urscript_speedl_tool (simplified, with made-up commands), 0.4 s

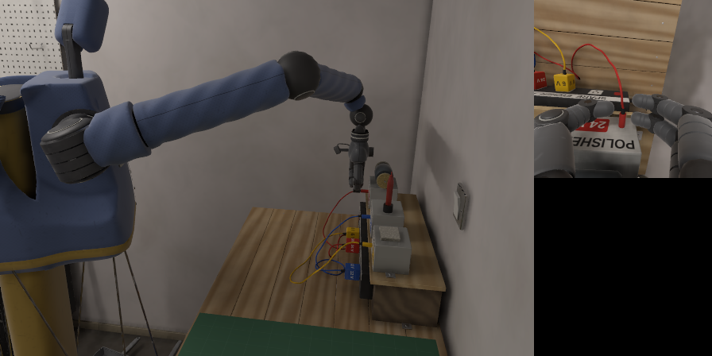R 320 603 1569, 1 100 1, 15 -1 99, 25, tips 0 -25 159, 15 23 160, -15 23 160. Base. Camera 764, 0 34 94, 100 -1 0

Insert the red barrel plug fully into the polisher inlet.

speedl(in_tool([0.152, 0.004, -0.102, 0.02, -0.37, 0.01]), a=5)
rq_move(154)
set_thumb([0.000, -0.045, 0.029])
set_index([0.000, 0.052, 0.036])
set_middle([0.000, 0.052, 0.036])
set_base([0.000, 0.000, 0.000])
